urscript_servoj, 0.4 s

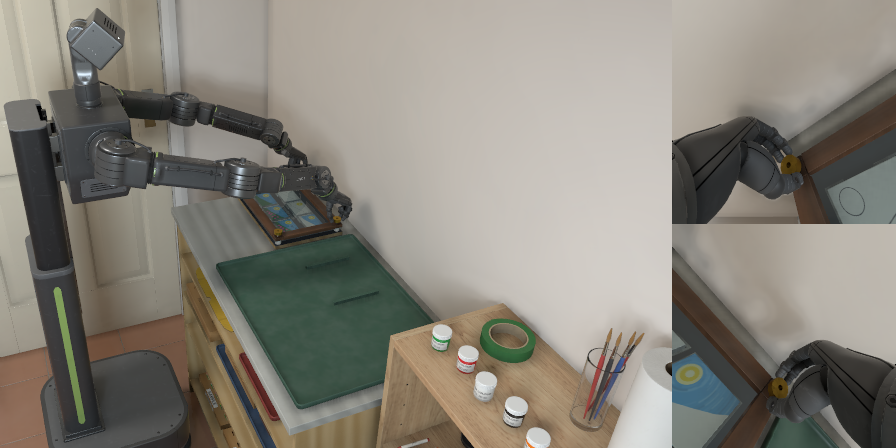R joints 79 17 -101 42 78 -38 26, 726 -154 898, 0 0 -100, 99 15 0, 24, tips 13 21 104, 20 57 105, 5 57 104, -8 34 51, -18 33 47. L joints 74 16 -89 45 53 -50 52, 724 157 899, 0 0 -100, -99 -15 0, 23, tips 15 -20 104, 19 -56 105, 4 -55 104, -8 -33 52, -18 -33 47. Torso joints 768. Base. Camera -143 -1773 2000, 40 75 -52, 90 -44 6
servoj([1.3763, 0.2976, -1.7693, 0.7283, 1.3535, -0.6564, 0.4547]) # right
rq_move(179) # right
set_thumb([0.013, 0.021, 0.104]) # right
set_index([0.020, 0.057, 0.105]) # right
set_middle([0.005, 0.057, 0.104]) # right
set_ring([-0.008, 0.034, 0.051]) # right
set_little([-0.018, 0.033, 0.047]) # right
servoj([1.3000, 0.2828, -1.5580, 0.7771, 0.9279, -0.8678, 0.9004]) # left
rq_move(182) # left
set_thumb([0.015, -0.020, 0.104]) # left
set_index([0.019, -0.056, 0.105]) # left
set_middle([0.004, -0.055, 0.104]) # left
set_ring([-0.008, -0.033, 0.052]) # left
set_little([-0.018, -0.033, 0.047]) # left
set_torso([0.768])
set_base([0.000, 0.000, 0.0000])

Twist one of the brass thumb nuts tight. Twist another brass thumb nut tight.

servoj([1.3703, 0.3007, -1.7511, 0.7187, 1.3826, -0.6488, 0.3854]) # right
rq_move(163) # right
set_thumb([0.013, 0.018, 0.104]) # right
set_index([0.020, 0.059, 0.105]) # right
set_middle([0.005, 0.061, 0.105]) # right
set_ring([-0.008, 0.034, 0.053]) # right
set_little([-0.018, 0.033, 0.048]) # right
servoj([1.3010, 0.2745, -1.5601, 0.7724, 0.9106, -0.8863, 0.9403]) # left
rq_move(167) # left
set_thumb([0.015, -0.018, 0.103]) # left
set_index([0.019, -0.059, 0.105]) # left
set_middle([0.004, -0.059, 0.104]) # left
set_ring([-0.008, -0.034, 0.053]) # left
set_little([-0.018, -0.033, 0.048]) # left
set_base([0.000, 0.000, -0.0002])
